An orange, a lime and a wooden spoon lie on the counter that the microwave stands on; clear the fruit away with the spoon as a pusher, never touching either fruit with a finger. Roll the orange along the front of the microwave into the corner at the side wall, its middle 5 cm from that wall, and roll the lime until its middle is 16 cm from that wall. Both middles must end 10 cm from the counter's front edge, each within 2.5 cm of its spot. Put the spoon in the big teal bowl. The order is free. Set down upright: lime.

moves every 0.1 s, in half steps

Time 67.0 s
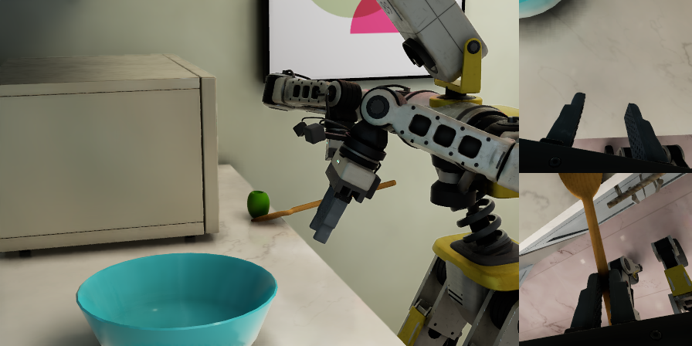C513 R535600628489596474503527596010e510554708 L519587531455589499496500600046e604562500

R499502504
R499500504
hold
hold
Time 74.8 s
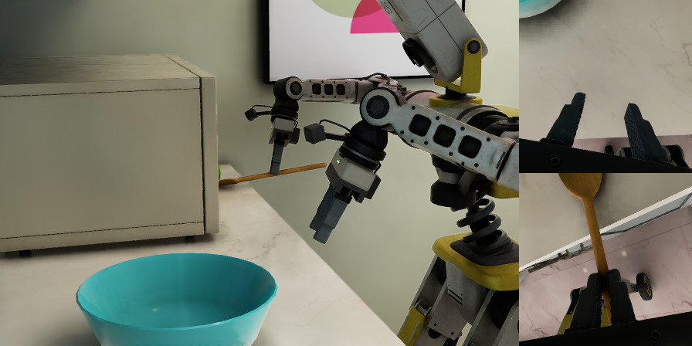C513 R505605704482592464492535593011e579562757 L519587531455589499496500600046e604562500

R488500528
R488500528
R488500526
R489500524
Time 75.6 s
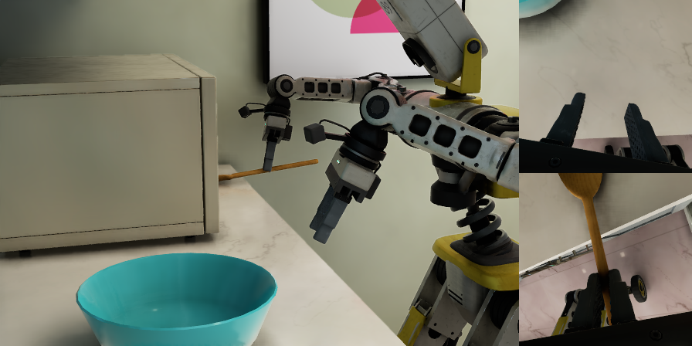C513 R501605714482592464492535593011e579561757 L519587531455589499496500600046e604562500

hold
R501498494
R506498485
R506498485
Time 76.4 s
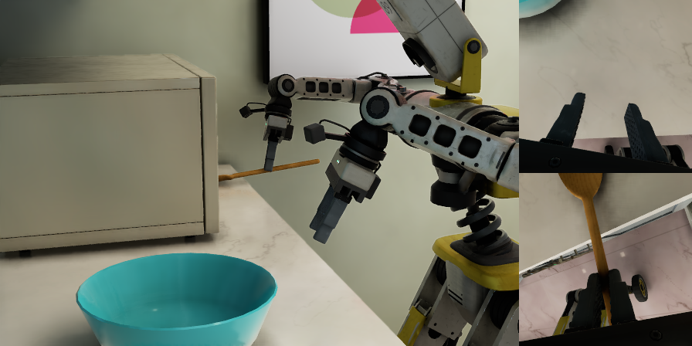C513 R501604712482592464492535593011e579561757 L519587531455589499496500600046e604562500

hold
R505498493e502508502
R509494482500498502500
R515490465500496502500
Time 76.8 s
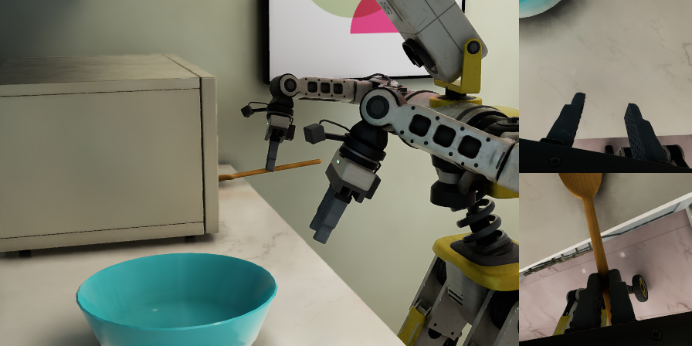C513 R503603710481592464491534593011e579562757 L519587531455589499496500600046e604562500

R518488449502494502500
R522488432502492502500
R522488422502492502500
R523492415503490504500
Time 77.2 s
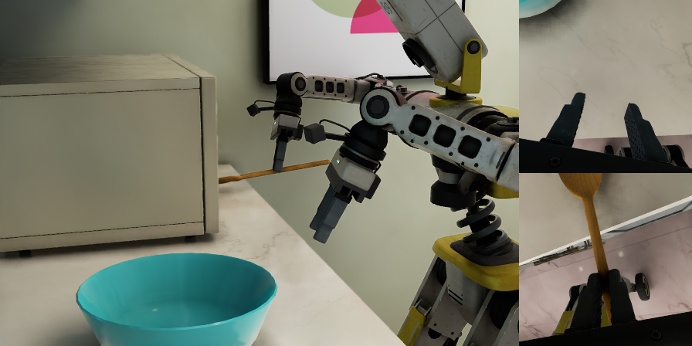C513 R507601695482592466486532594011e575562757 L519587531455589498496500600046e604562500

R523494412505490503500
R521494410504490501500
R521494410504490501500
R521494410502490502500
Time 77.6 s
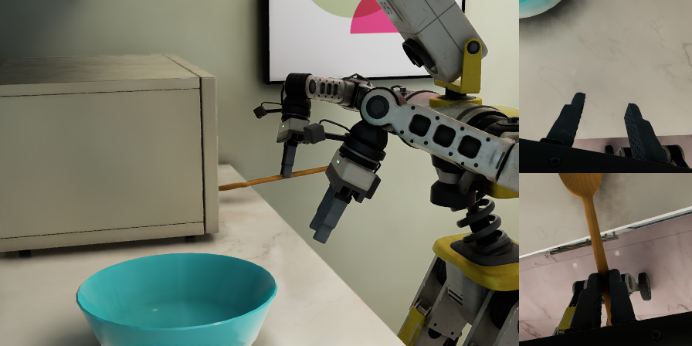C513 R512600675483593468478528593011e560562754 L519587531455589498496500600046e604562500

R520494408503490504500
R520496408505490503500e397494451
R520496408505492503500e393486437
R520498406505492503500
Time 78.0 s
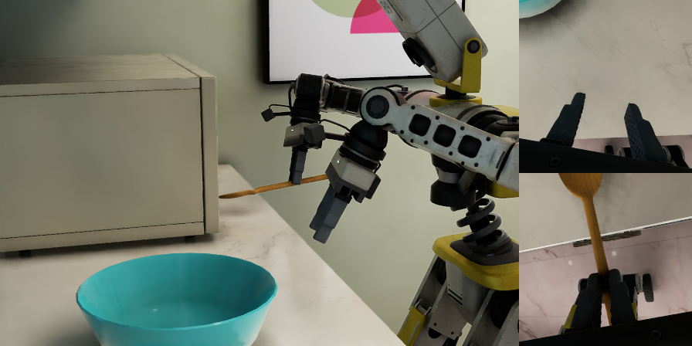C513 R516599658483594470472525593011e538560744 L519587531455589498496500600046e604561500

R520500406505490503500
R520502404503490506500
R520502404503492508500
R519502402505492509500e427476378
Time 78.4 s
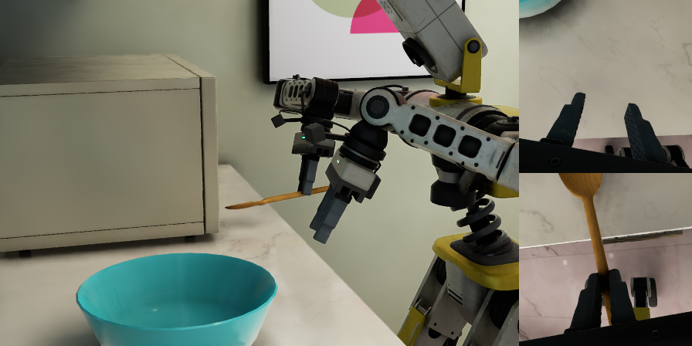C513 R520599635480594472464519591011e517558723 L519587531455589498496500600046e604561500

R520504404505492507500
R514504405505490507500
R506504406505490507500
R496504408505492507500
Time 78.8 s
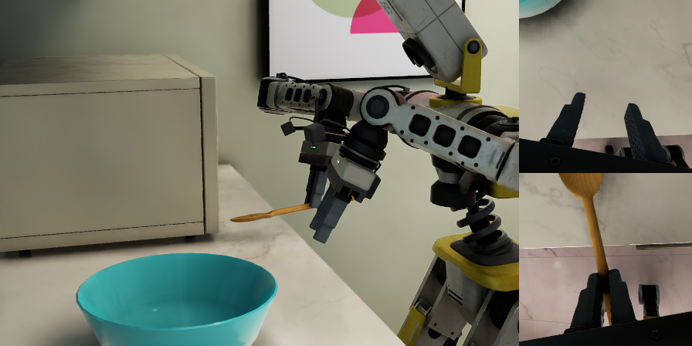C513 R522600614477594476457513590011e507554696 L519587531455589498496500600046e604562500

R484504411505492505500
R475506417505492505500
R468506420505492505500
R462508423505492505500
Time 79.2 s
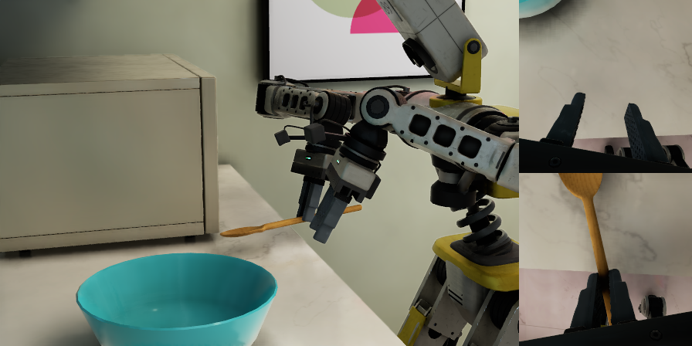C513 R517602596475594479452507588011e506554677 L519587531455589498496500600046e604562500

R459508427505492505500
R459508433505492505500e511492442
R460510437505494505500e513498441
R464516449503496506500e511506454
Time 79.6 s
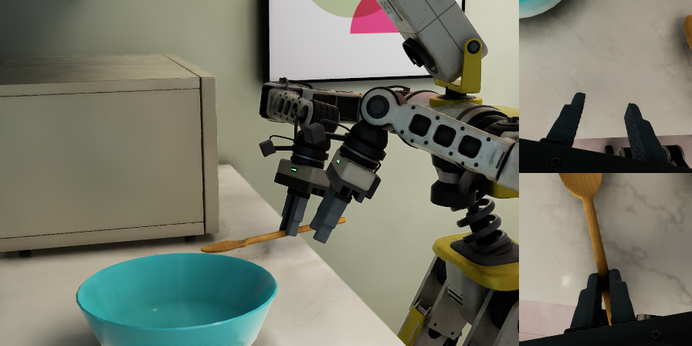C513 R509603583473594481448502586011e508553664 L519587531455589498496500600046e604562500

R470524462501496504500
R480526477499498504500
R490524489
R495516495498500502500
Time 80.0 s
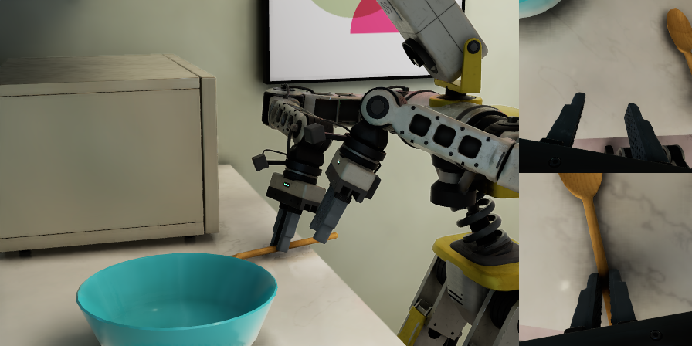C513 R505609577470594481447500585011e509556659 L519587531455589499496500600046e604562500

R498508498
R500504500
hold
hold
hold
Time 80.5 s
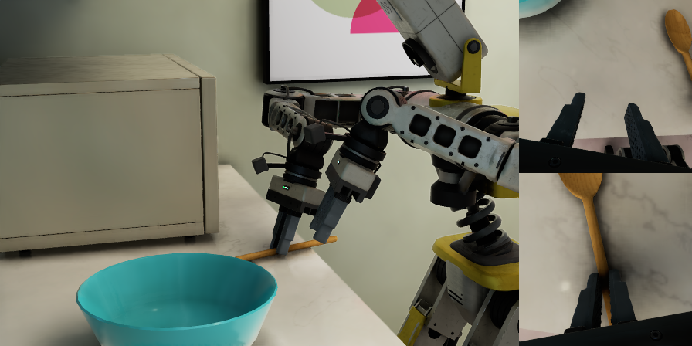C513 R504610577470593481447500585011e509557659 L519587531455589499496500600046e604562500

R500500502500500500523
hold
hold
hold
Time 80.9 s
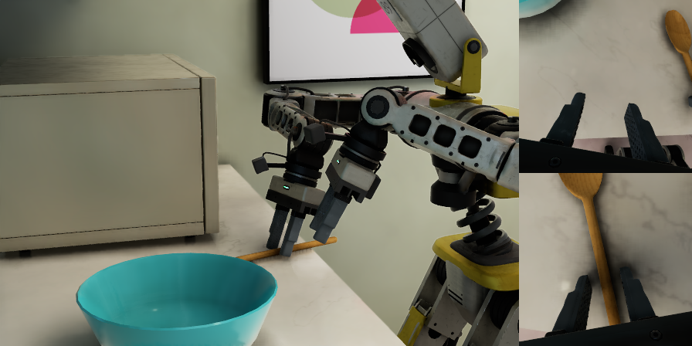C513 R505610577470593481447500585034e509557659 L519587531455589499496500600046e604562500

R500496500
R500488500
R503474504500500500508
R505462507
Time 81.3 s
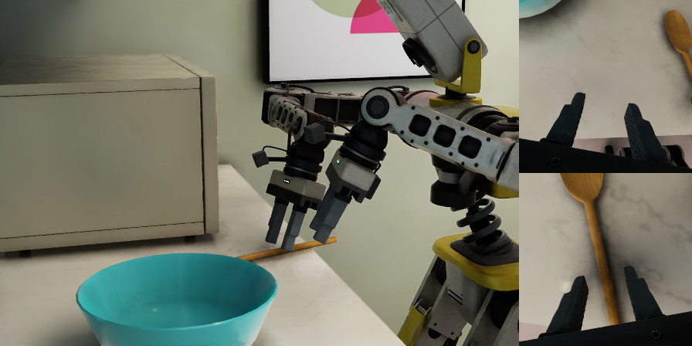C513 R505606578470593481447500585042e509556659 L519587531455589499496500600046e604562500

R509452521500500500506 L501500506500498500500
R514446538 L500502516500494500500
R517446558 L499504535500490500500
R519450574e492470564 L498508555500486500500
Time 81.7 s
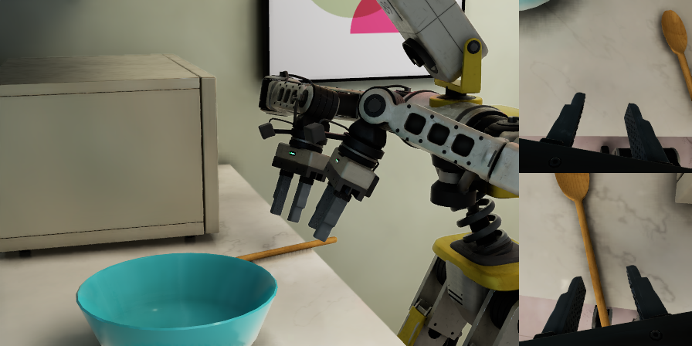C513 R508595587470593480447501585048e508550666 L519588536455589496491500600046e602562500

R519458586502502500505e493472574 L499510575500480500500
R518462592502504500500e496476580 L499512589500476500500
R517466597500506500505e501482585 L498512595500474500500
R513470601500508500500 L498512595500472500500
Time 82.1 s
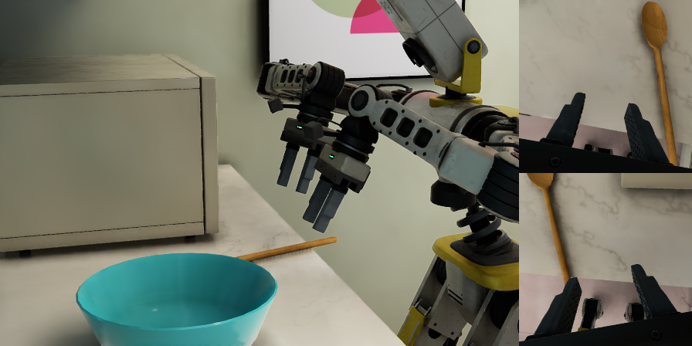C513 R512587607468593481450500586058e507545683 L519590555456589488473500596046e585561503

R510472602502510498504 L499512597500472500500
R510472602502512498500 L499514599500474500500e390472559
R509474596502510500503 L498516593500474500500e405448565
R509476586502508500500 L497516585502476500500e421442569
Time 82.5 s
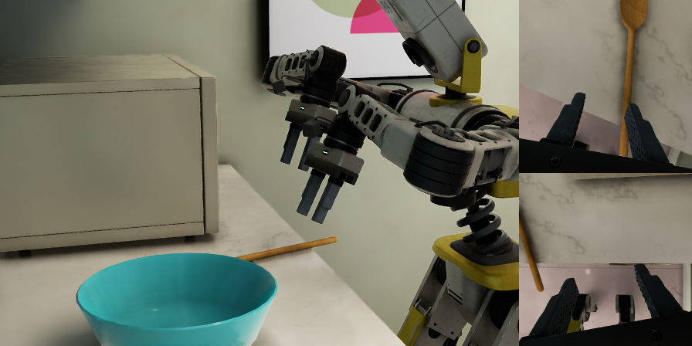C513 R514581626468593484455500590065e510543702 L518593573459589480457500590046e561555516

R506482566500508500500 L494524568502480500500e439458564
R503488544 L489534544500484500500e459472547
R502494524502502500500 L485540522500490500500e476488528
L482542503e491508507
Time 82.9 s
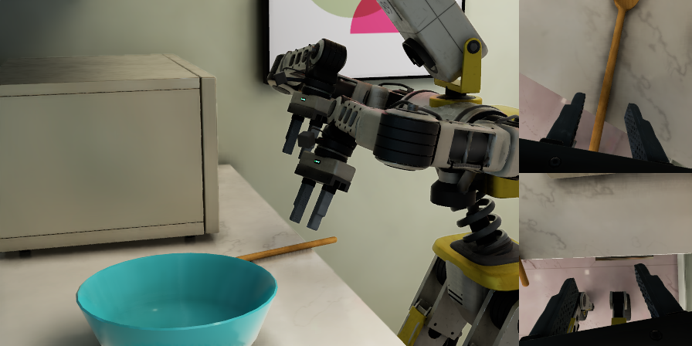C513 R515578637467593485459500591065e514543712 L516601584461589475446500584046e551548527

L485536492502500500500
L491524491
L495514497
hold
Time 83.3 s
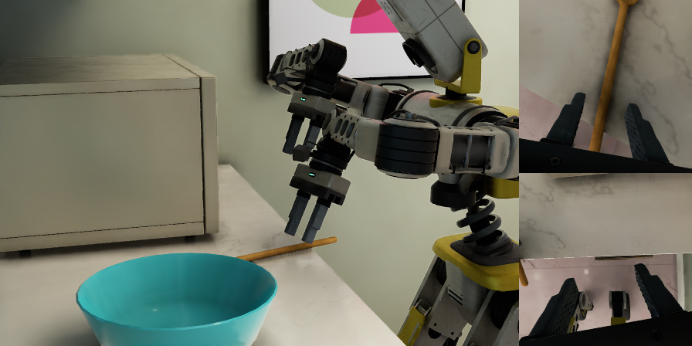C513 R515578637467593485459500591065e514543712 L514605583462589476447500585046e551552526

R500500500
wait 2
L500504500
L500508500
L500516500
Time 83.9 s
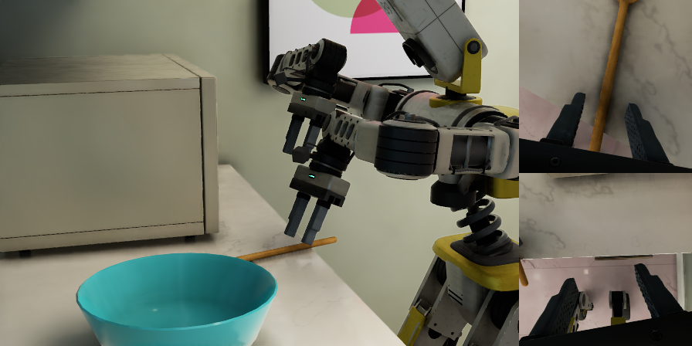C513 R515578637467593485459500591065e514543712 L514606583461589476447500585046e551552526

L500520500
L500518500
L500512500
L500506500
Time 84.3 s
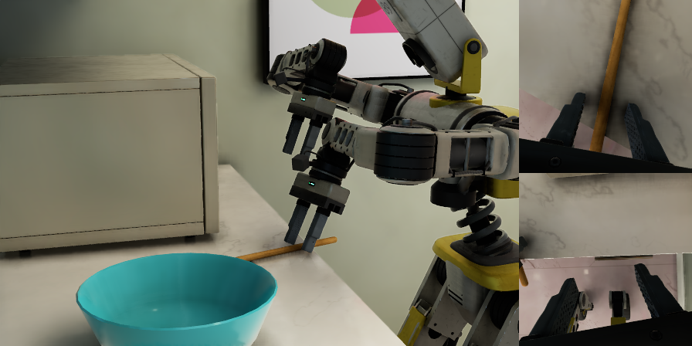C513 R515578637467593485459500591065e514543712 L514610583461589476447500585046e551554526

hold
hold
L500500500500500500460
L500500500500500500460
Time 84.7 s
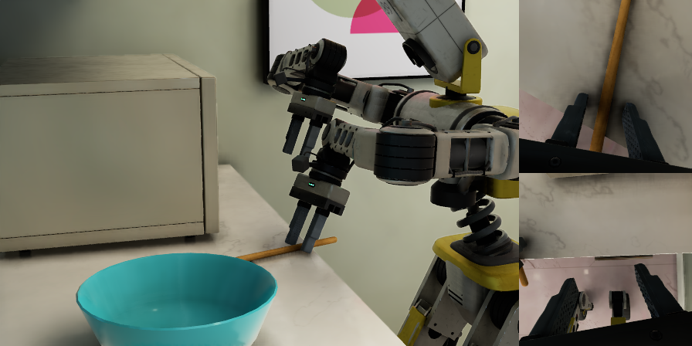C513 R515578637467593485459500591065e514543712 L514610583461589476447500585025e551554526

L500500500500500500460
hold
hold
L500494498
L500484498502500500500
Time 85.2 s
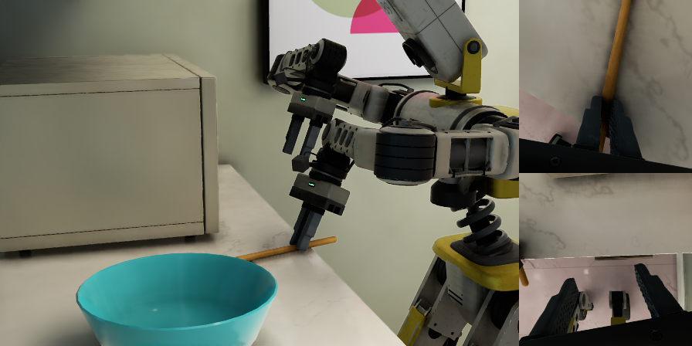C513 R515578637467593485459500591065e514543712 L514610583462589476447500585011e551554526

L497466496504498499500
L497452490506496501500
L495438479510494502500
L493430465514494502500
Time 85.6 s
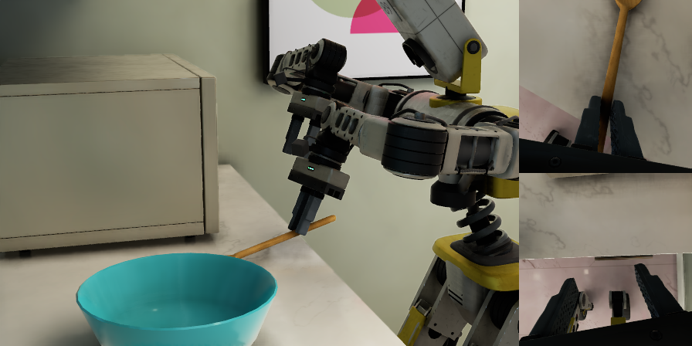C513 R515578637467593485459500591065e514543712 L513600580462590480445495583013e555551523

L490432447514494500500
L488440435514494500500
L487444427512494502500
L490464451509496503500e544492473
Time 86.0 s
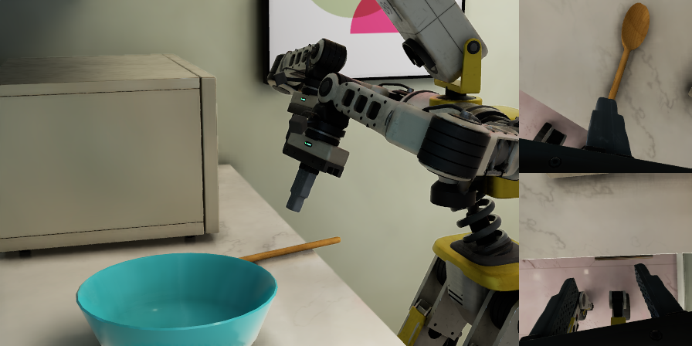C513 R515578637467593485459500591065e514543712 L511586567462592488441486580000e568549513

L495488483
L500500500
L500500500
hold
